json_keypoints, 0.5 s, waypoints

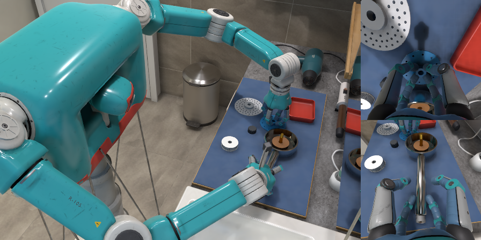R 508 93 49, 9 77 -64, 64 -53 -55, 46, tips 0 -36 123, 35 0 123, 0 24 125, -24 0 125. L 491 358 27, 0 0 -100, 38 92 1, 16, tips 0 15 123, 15 0 122, 0 -14 122, -14 0 122. Base. Camera 544 -600 832, -28 70 -66, 93 36 -2
{"right": {"points": [497.1, 1.1, 125.1, 487.1, 110.6, 66.9, 529.5, 75.5, 30.8], "thumb": [0.0, -35.5, 123.4], "index": [35.1, 0.0, 123.0], "middle": [0.0, 23.7, 125.3], "ring": [-24.1, 0.0, 125.3]}, "left": {"points": [490.6, 357.2, 146.6, 498.2, 374.4, 26.7, 484.3, 340.8, 26.5], "thumb": [0.0, 15.4, 122.5], "index": [15.1, 0.0, 122.4], "middle": [0.0, -14.3, 122.1], "ring": [-14.5, 0.0, 122.5]}, "base": [0.0, 0.0, 0.000]}

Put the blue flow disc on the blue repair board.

{"right": {"points": [497.1, 1.0, 125.3, 491.8, 106.6, 63.0, 524.7, 79.4, 35.0], "thumb": [0.0, -35.7, 123.4], "index": [35.6, 0.0, 123.6], "middle": [0.0, 15.8, 122.6], "ring": [-15.8, 0.0, 122.7]}, "left": {"points": [490.7, 357.2, 146.8, 499.9, 378.4, 26.9, 482.7, 336.8, 26.7], "thumb": [0.0, 20.5, 122.0], "index": [20.5, 0.0, 122.1], "middle": [0.0, -19.6, 121.8], "ring": [-19.8, 0.0, 122.2]}}
